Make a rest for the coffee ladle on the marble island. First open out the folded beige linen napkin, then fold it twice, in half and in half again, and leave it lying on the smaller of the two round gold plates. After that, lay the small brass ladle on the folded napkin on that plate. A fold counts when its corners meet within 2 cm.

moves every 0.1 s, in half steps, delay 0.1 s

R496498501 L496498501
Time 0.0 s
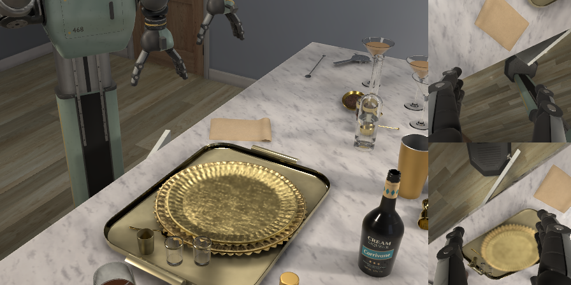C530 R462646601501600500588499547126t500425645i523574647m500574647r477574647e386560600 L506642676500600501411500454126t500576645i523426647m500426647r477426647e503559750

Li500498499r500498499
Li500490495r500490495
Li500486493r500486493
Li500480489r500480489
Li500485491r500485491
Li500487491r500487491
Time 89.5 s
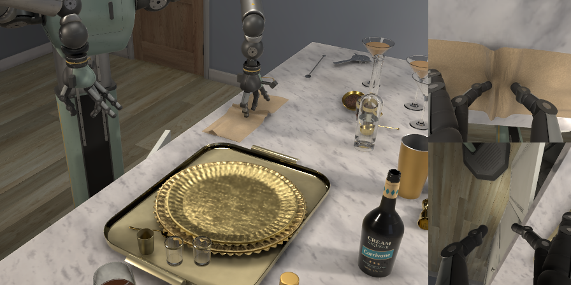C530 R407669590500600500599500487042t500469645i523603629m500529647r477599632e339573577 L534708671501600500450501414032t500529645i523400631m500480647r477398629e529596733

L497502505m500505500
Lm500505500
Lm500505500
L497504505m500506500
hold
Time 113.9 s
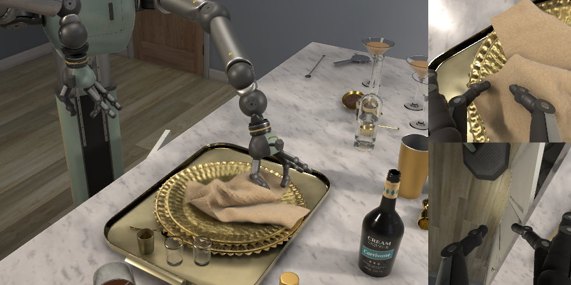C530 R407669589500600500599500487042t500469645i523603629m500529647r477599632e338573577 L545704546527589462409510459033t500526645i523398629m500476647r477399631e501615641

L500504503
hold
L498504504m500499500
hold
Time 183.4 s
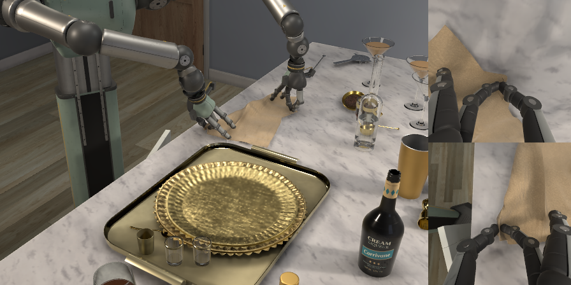C530 R497707640520589540589500454000t500491646i523587641m500509647r477592638e411618600 L573708677500600501553501415000t500506645i523410640m500495647r477411639e531591722

R496506501 Lr500507504
Ri500498501 L498498501i500503502r500507504
Ri500498501 Li500505503r500506503
hold
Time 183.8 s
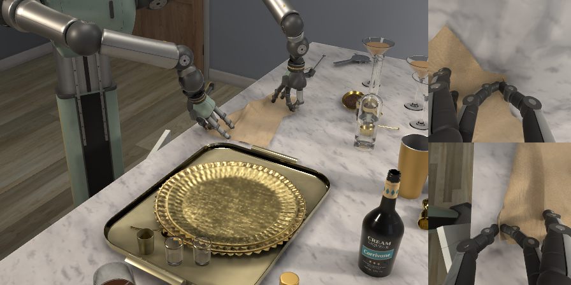C530 R497707639521589540589500454000t500491646i523582644m500509647r477590639e411618600 L573708677500600501553501415000t500506645i523412641m500495647r477419644e531591721

Li500502501r500503501
Li500502501
L497498502503500500500t500484490i500498499m500527482r500497499
L497500502508500504500t500501497i500490493m500506494r500487493
L497500500t500516500i500488492m500485499r500480488
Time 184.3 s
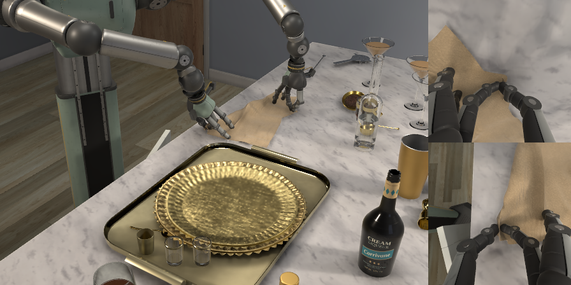C530 R497707639521589540589500454000t500491646i523580644m500509647r477590639e411618600 L573708677499600502553502415000t500506645i523415642m500495647r477420644e531590719

L499500498t500516500i500484488m500480500r500482488
L500498497t500519501r500488491
L500498497t500517501r500494494
L501500494t500514500
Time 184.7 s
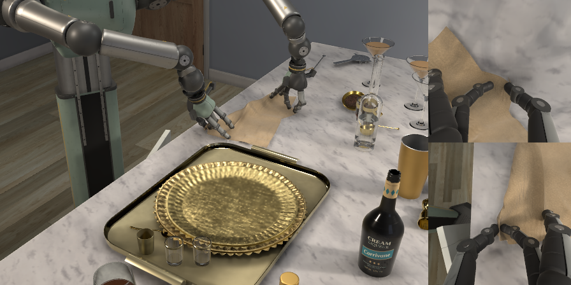C530 R497707639521589540589499454000t500491646i523580644m500509647r477590639e411618600 L573708677498600504553505415027t500522644i523399631m500478646r477400631e531590717

L502500493501500502500t500511500r500498498
Lt500508501r500498498
Lt500502500m500503499r500497497
Lt500492499i500503502m500512496r500498499
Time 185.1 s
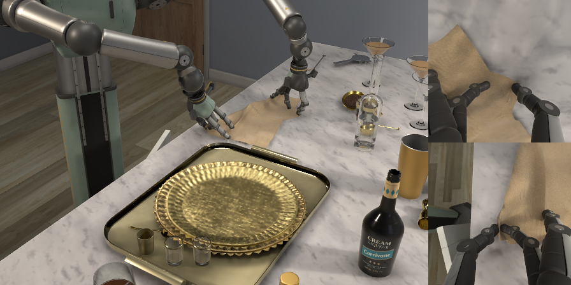C530 R497707639521589540589499454000t500491646i523580644m500509647r477590639e411618600 L574708675497600505552505415039t500532644i523398629m500475647r477401633e531590715

Lt500484497i500506505m500522492r500501501
Lt500480495i500506505m500525490r500504503
Lt500485496i500506505m500516494r500506505
Lt500507503i500495496m500481507r500495496
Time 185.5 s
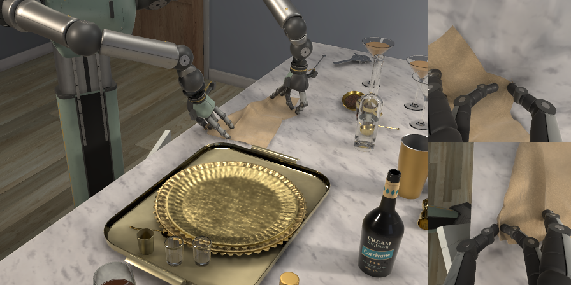C530 R497707639521589540589500454000t500491646i523580644m500509647r477590639e411617600 L574709676497600505552506415001t500517641i523403634m500498638r477403634e531590715

Lm500475509
Lr500495496
Lt500507502m500491502r500496497
Lt500505501r500498498
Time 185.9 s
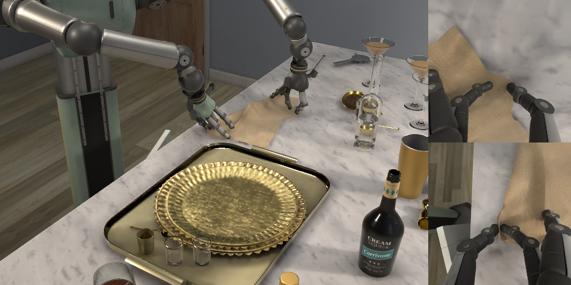C530 R497707639521589540589499454000t500491646i523580644m500509647r477590639e411618600 L574708676497600505552505415029t500523644i523398630m500477646r477399631e531590715

Lt500505501
Lt500505501r500498498
hold
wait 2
L500498500505500503500t500504502
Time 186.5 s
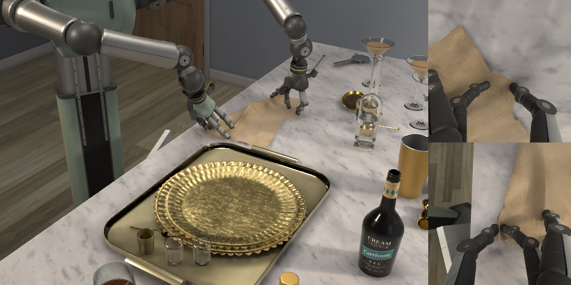C530 R497707639521589540589499454000t500491646i523580644m500509647r477590639e411618600 L574708676497600505552505415033t500527644i523398630m500475647r477399631e531590715

L500498497509500505500
L502498493
L503500490
L505498491t500502501
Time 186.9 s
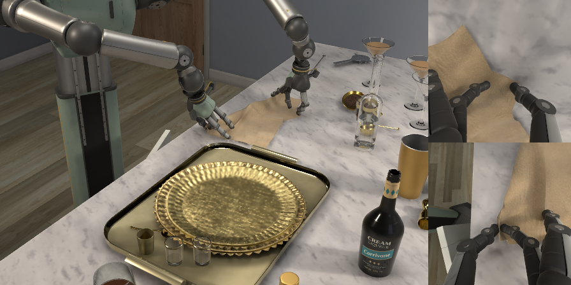C530 R497707639521589540589499454000t500491646i523580644m500509647r477590639e411618600 L575708674495600509552510415035t500528646i523398630m500475647r477399631e532590709

L506498488
L507498487t500501500
L507498487
L504498489t500500499
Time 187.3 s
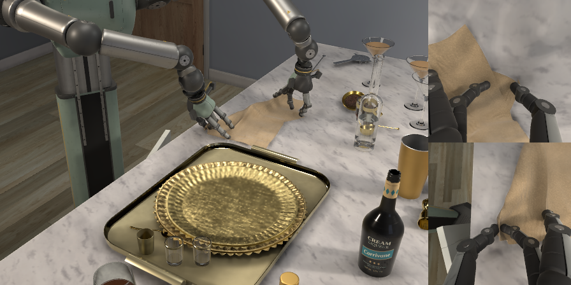C530 R497707639521589540589499454000t500491646i523580644m500509647r477590639e411618600 L577708671495599509552510415035t500528646i523398630m500475647r477399631e532590705

L504498492
L503498495t500499500
L500498497t500499500
Rr500499501 L499498498
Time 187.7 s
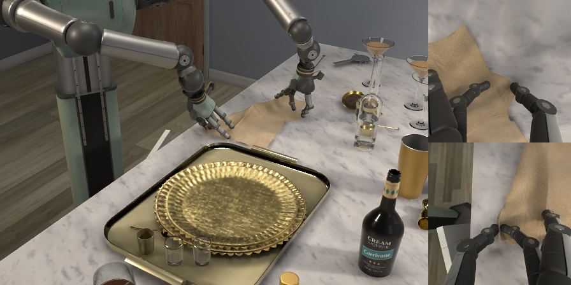C530 R497707639521589540589499454000t500491646i523580644m500509647r477590639e411617600 L578708670495599509552510415035t500528645i523398630m500475647r477399631e532591703

Lt500499500
hold
hold
hold
L497498502495500497500
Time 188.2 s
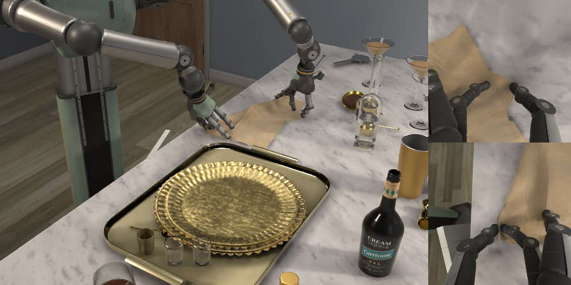C530 R497707639521589540589500454000t500491646i523580644m500509647r477591639e411618600 L578708670495599509552510415034t500527645i523398630m500475647r477399631e531591703

L497498502491498495500
L497500502491498495500
L497500502492500496500
L496500501495500497500
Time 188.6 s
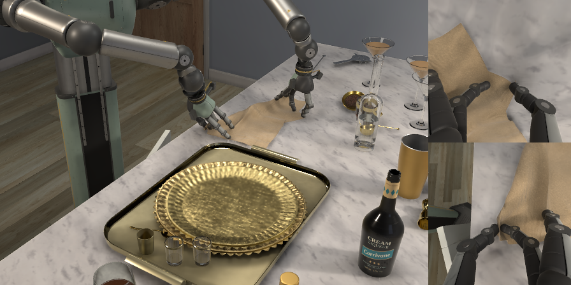C530 R497707639521589540589500454000t500491646i523580644m500509647r477591639e411618600 L578708670498600502553503415034t500527645i523398630m500475647r477399631e532591710

hold
hold
hold
L497498502t500503500m500497500
L497498505t500506500m500493500
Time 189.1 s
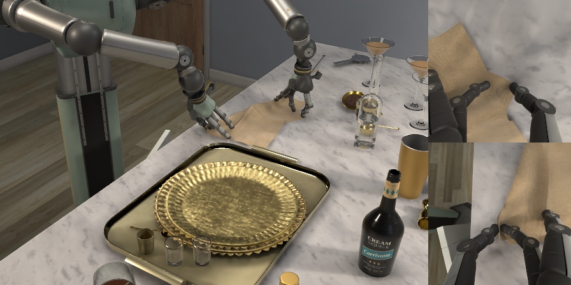C530 R497707639521589540589500454000t500491646i523580644m500509647r477591639e411618600 L578708670499600501553501415035t500527645i523398630m500475647r477399631e532591712

L495498507t500509500m500490500
L495498507t500511500m500489500
L493498508t500512500m500489500
L493498508t500511500m500490500
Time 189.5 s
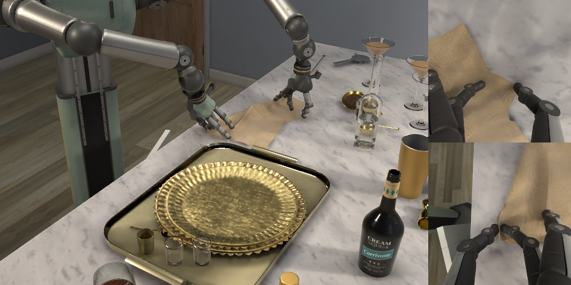C530 R497707639521589540589500454000t500491646i523580644m500509647r477591639e411618600 L577708671499600501553501415057t500538645i523398630m500463647r477399631e532591713

L495498507
L495498507
L492498506
L492498506
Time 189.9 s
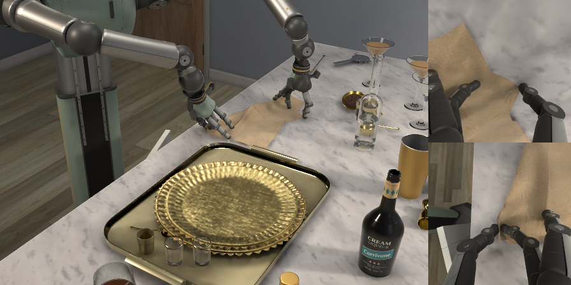C530 R497707639521589540589500454000t500491646i523580644m500509647r477591639e411618600 L576708672499600501553501415070t500545645i523398630m500457647r477399630e532591714

L495498507
L495496507
L495496507
L494498505
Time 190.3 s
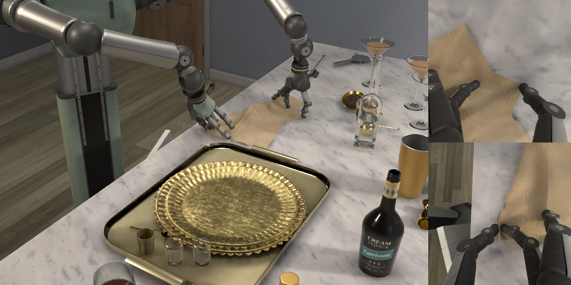C530 R497707639521589540589500454000t500491646i523580644m500509647r477591639e411618600 L575708673499600501553501415070t500545645i523398630m500457647r477399630e531590716

hold
L497498502
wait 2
L495496504
L493494508
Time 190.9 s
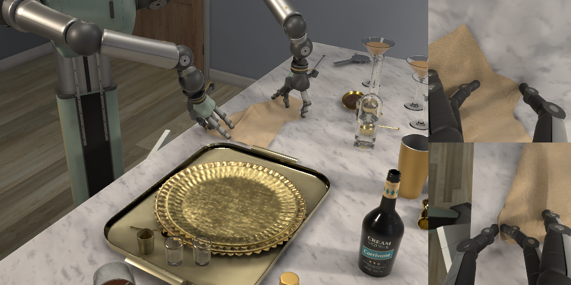C530 R497707639521589540589500454000t500491646i523580644m500509647r477591639e411618600 L575708674499600501553501415070t500545645i523398630m500457647r477399630e531590717

L492496509
L492498509
L493500508501502502500
L497502502
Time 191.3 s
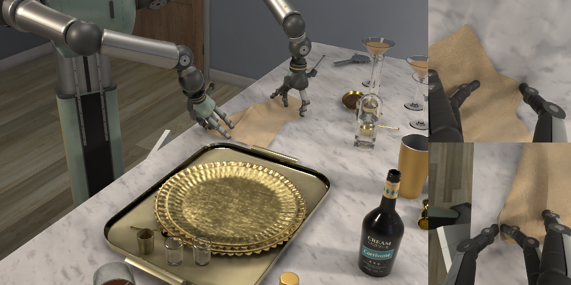C530 R497707639521589540589500454000t500491646i523580644m500509647r477591639e411618600 L574708675499600501553502415070t500545645i523398630m500457647r477399630e531590719

L498502501
hold
hold
hold
hold
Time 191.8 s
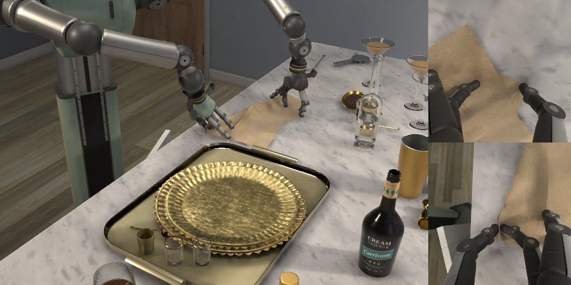C530 R497707639521589540589500454000t500491646i523580644m500509647r477591639e411618600 L574708676499600502552502415071t500545645i523398630m500457647r477399630e531590718

L498500501
Lt500501499
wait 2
L497498502t500505500m500496500
L497498505t500509500m500491500
L495500507t500514500m500487500
L493500508t500517499m500484499
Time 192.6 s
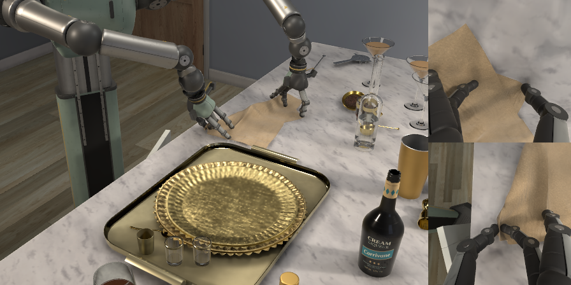C530 R497707639521589540589500454000t500491646i523580644m500509647r477591639e411618600 L574708676499600502552502415084t500552645i523398630m500450647r477399630e531591719

L493498508t500518498m500483498
L495500507t500515498m500491499
L494500505m500499500
L494498505t500499501m500504501
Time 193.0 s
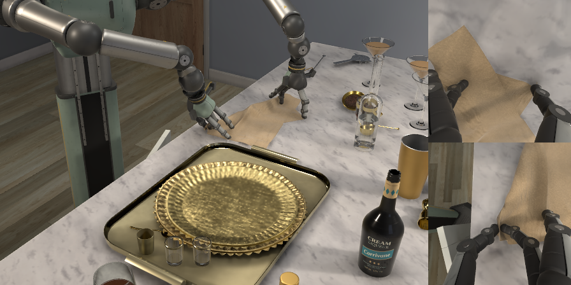C530 R497707639521589540589500454000t500491646i523580644m500509647r477591639e411618600 L573709677499600502552502415115t500569643i523398630m500436646r477399630e531591720

L495498507t500496501
L493498508t500493502r500499499
L493498508t500490502i500501501m500508501
L495498507t500485502i500503503m500517502r500502502
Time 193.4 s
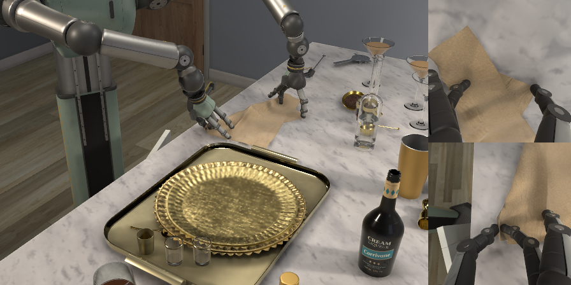C530 R497707639521589540589500454000t500491646i523580644m500509647r477591639e411618600 L572709679499600502553502415105t500564645i523398630m500441647r477399631e531591722

L495500504t500480502i500506505m500526501r500505504
Li500508506m500519500r500507506
Lt500491500i500506505m500510500r500507505
Lt500492499i500507505m500503499r500506505
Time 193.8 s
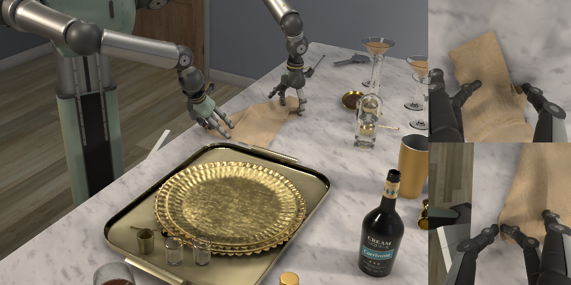C530 R497707639521589540589500454000t500491646i523580644m500509647r477591639e411618600 L572708679499600502553502415070t500549646i523405636m500461648r477406636e531591722

Lt500492499i500507504r500506504
L497500502t500488498i500504503m500508498
L498494501t500480497i500503502m500521495r500502501
L499488498t500473494i500504502m500533490r500502501
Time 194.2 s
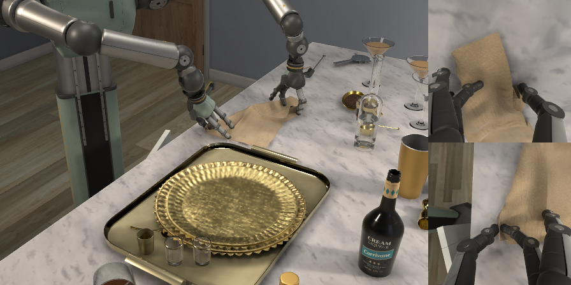C530 R497707639521589540589500454000t500491646i523580644m500509647r477591639e411618600 L572708679499600502553502415050t500537645i523410640m500470645r477411640e531591722

L501478494t500474494i500502501m500530490r500504502
L502474493t500477494i500503502m500523492r500505503
L504476492t500507504i500484488m500486508r500484488
Lt500509505i500484488m500484510
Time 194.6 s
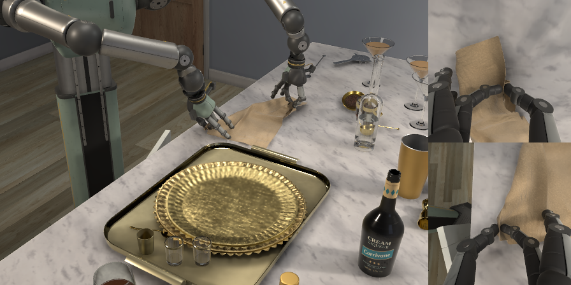C530 R497707639521589540589500454000t500491646i523580644m500509647r477591639e411618600 L573704678499600502553502415003t500515641i523411640m500495639r477412640e530588722

L499496498t500501502i500489492m500498504r500489492
Lt500504502i500494495m500492502r500495495
R498498501500500500500
L497498502
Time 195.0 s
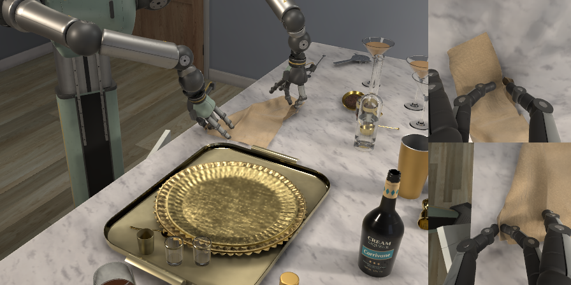C530 R497707639521589539589499454000t500491646i523580644m500509647r477591639e411617600 L573704677498600502553502415023t500522645i523398630m500481646r477399630e530588721

hold
Lr500499500
hold
L496496501
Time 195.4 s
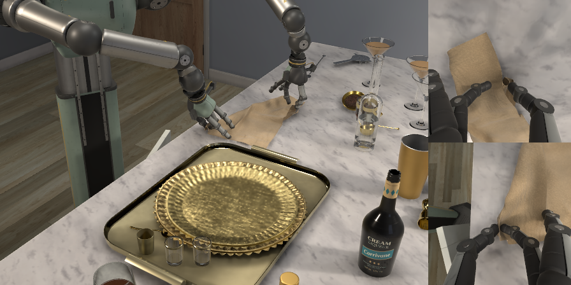C530 R497707639521589540589499454000t500491646i523580644m500509647r477590639e411617600 L573704677499600502552502415029t500524645i523398630m500478647r477396628e530588722

L498490497
L501484494
L503482490
R496500501 L503486488
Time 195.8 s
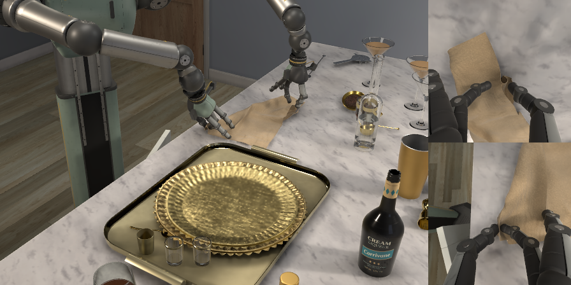C530 R497707639521589540589499454000t500491646i523580644m500509647r477590639e411617600 L574701676498600502552502415029t500524645i523398630m500478647r477397629e530587721

L506490488
L505492491
L504494492
L502496493
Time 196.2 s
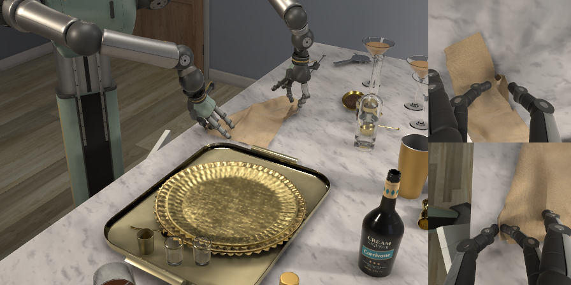C530 R497707639521589540589499454000t500491646i523580644m500509647r477590639e411617600 L575700673498600502552502415029t500524645i523398630m500478647r477397629e530586717

L501496494
L500496497
L499498498
hold
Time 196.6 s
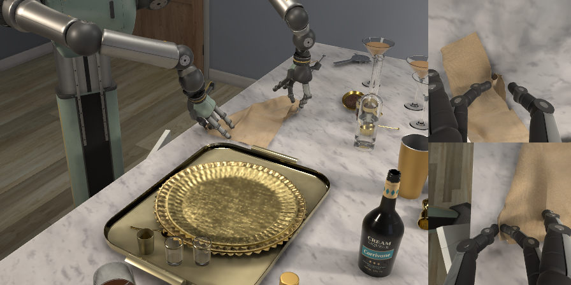C530 R497707639521589540589499454000t500491646i523580644m500509647r477590639e411617600 L576700672498600502552502415029t500524645i523398630m500478647r477397629e530586716

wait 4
L496496501
hold
hold
hold
L496498501504498502500
L494500499511496507500
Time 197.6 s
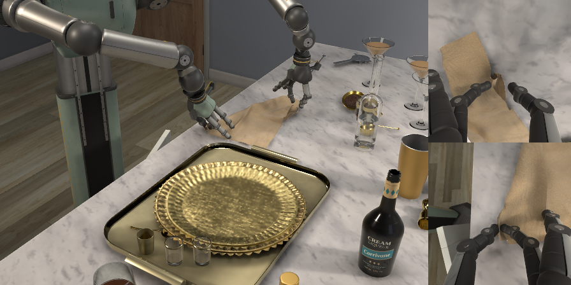C530 R497707639521589540589499454000t500491646i523580644m500509647r477590639e411617600 L576700672498600502553503415029t500524645i523398630m500478647r477397629e530586715

L495502497517492512500
L493506495521490514500
L491508495524490514500
L489508496521492514500
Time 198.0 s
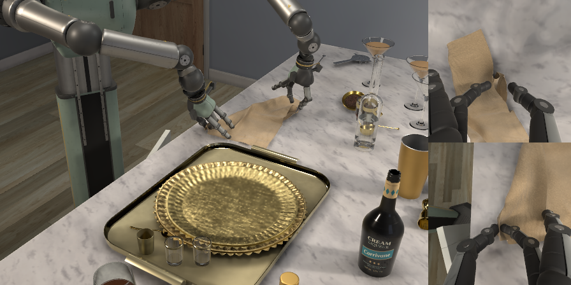C530 R497707639521589540589499454000t500491646i523580644m500509647r477590639e411617600 L575701671489598515557519420029t500524645i523398630m500478647r477397629e530588697

L487512503513494510500
L485516510508496507500
L486516514504498502500
L487514513
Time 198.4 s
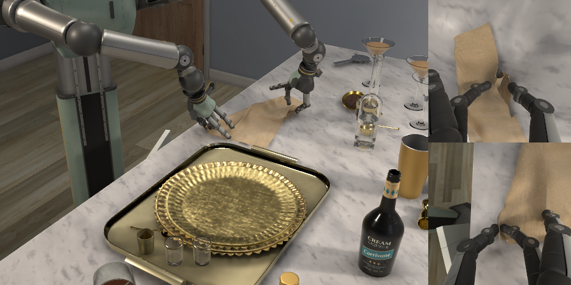C530 R497707639521589540589499454000t500491646i523580644m500509647r477590639e411617600 L573705672481595524558531425029t500524645i523398630m500478647r477397629e530592690

L491508507
hold
L502498499495500497500
L509498495492500493500
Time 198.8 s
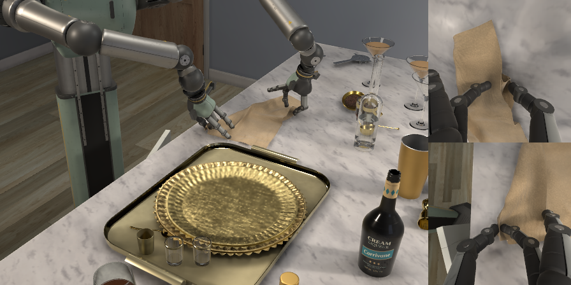C530 R497707639521589540589499454000t500491646i523580644m500509647r477590639e411617600 L572707673482595524558530425029t500524645i523398630m500478647r477397629e530592693

L518500491486500488500
L524500486482500486500
L529500482482500486500
L532500480483500485500
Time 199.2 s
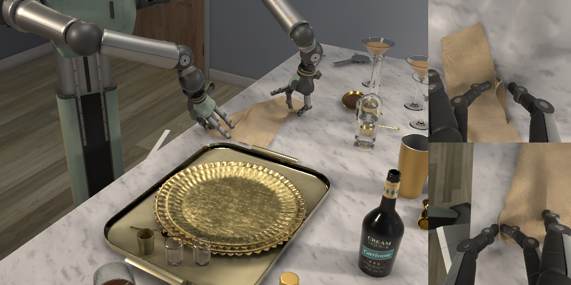C530 R497707639521589540589499454000t500491646i523580644m500509647r477590639e411617600 L577707670490599513560517422029t500524645i523398630m500477647r477397629e531592700

L526500482486500488500
L519500488491500492500
L509498495496500495500
hold
